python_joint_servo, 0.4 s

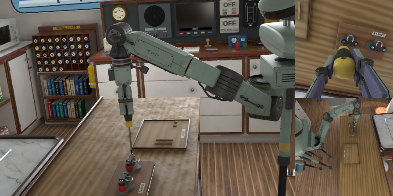R joints -59 117 73 67 69 115 158, 732 191 248, -1 -1 -100, -9 100 -1, 31. Torso joints 619. Base. Camera 584 1419 685, 6 -95 -31, -100 -4 -7
arm.servo_j([-1.034, 2.050, 1.273, 1.171, 1.198, 2.010, 2.760])
arm.gripper.move(0.031)
torso.move(0.619)
base.move(0.000, 0.000, 0.000)

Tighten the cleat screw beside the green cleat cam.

arm.servo_j([-1.063, 2.124, 1.369, 1.186, 1.098, 1.940, 1.862])
arm.gripper.move(0.000)
